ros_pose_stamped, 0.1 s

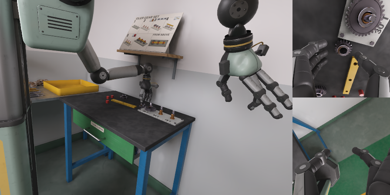R 477 -426 1066, 42 -3 -91, -9 -100 -1, 50, tips 0 -35 145, 23 102 129, 0 33 147, -23 103 129. L 591 281 850, 1 -1 -100, -86 -52 -1, 60, tips 0 39 145, 23 -39 147, 0 -38 146, -23 -40 147. Base. Camera 36 -644 1153, 51 82 -25, 86 -49 11
right_pose: {position: {x: 0.4775, y: -0.4258, z: 1.0658}, orientation: {x: 0.975, y: -0.046, z: 0.217, w: 0.007}}
right_gripper: {position: 0.0495}
right_thumb: {thumb_x: 0.0000, thumb_y: -0.0346, thumb_z: 0.1448}
right_index: {index_x: 0.0230, index_y: 0.1024, index_z: 0.1293}
right_middle: {middle_x: 0.0000, middle_y: 0.0326, middle_z: 0.1468}
right_ring: {ring_x: -0.0230, ring_y: 0.1028, ring_z: 0.1288}
left_pose: {position: {x: 0.5912, y: 0.2810, z: 0.8501}, orientation: {x: 0.871, y: -0.492, z: 0.006, w: 0.000}}
left_gripper: {position: 0.0595}
left_thumb: {thumb_x: 0.0000, thumb_y: 0.0390, thumb_z: 0.1448}
left_index: {index_x: 0.0230, index_y: -0.0393, index_z: 0.1468}
left_middle: {middle_x: 0.0000, middle_y: -0.0382, middle_z: 0.1464}
left_ring: {ring_x: -0.0230, ring_y: -0.0395, ring_z: 0.1468}
base: {forward: 0.0000, left: 0.0000, turn_left: 0.000}

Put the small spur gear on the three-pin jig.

right_pose: {position: {x: 0.4775, y: -0.4256, z: 1.0659}, orientation: {x: 0.975, y: -0.046, z: 0.218, w: 0.007}}
right_gripper: {position: 0.0498}
right_thumb: {thumb_x: 0.0000, thumb_y: -0.0343, thumb_z: 0.1448}
right_index: {index_x: 0.0230, index_y: 0.1031, index_z: 0.1294}
right_middle: {middle_x: 0.0000, middle_y: 0.0325, middle_z: 0.1467}
right_ring: {ring_x: -0.0230, ring_y: 0.1027, ring_z: 0.1287}
left_pose: {position: {x: 0.5897, y: 0.2813, z: 0.8490}, orientation: {x: 0.874, y: -0.486, z: 0.005, w: 0.000}}
left_gripper: {position: 0.0635}
left_thumb: {thumb_x: 0.0000, thumb_y: 0.0410, thumb_z: 0.1449}
left_index: {index_x: 0.0230, index_y: -0.0398, index_z: 0.1468}
left_middle: {middle_x: 0.0000, middle_y: -0.0401, middle_z: 0.1465}
left_ring: {ring_x: -0.0230, ring_y: -0.0399, ring_z: 0.1468}
base: {forward: 0.0000, left: -0.0002, turn_left: 0.000}
